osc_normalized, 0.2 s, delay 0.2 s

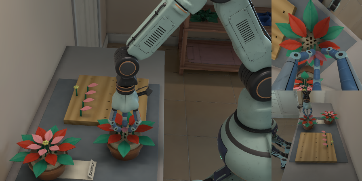R 406 86 147, 1 2 -100, -8 100 2, 21, tips 0 -13 146, 18 11 146, -18 11 146. Base. Camera 318 1021 976, 5 -81 -59, -100 -7 2

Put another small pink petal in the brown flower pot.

[0.003, 0.002, -0.007, 0.009, -0.011, 0.000, 0.92, 0.000, 0.009, -0.008, 0.000, 0.001, -0.006, 0.000, 0.000, 0.000, 0.000, 0.000, 0.000]
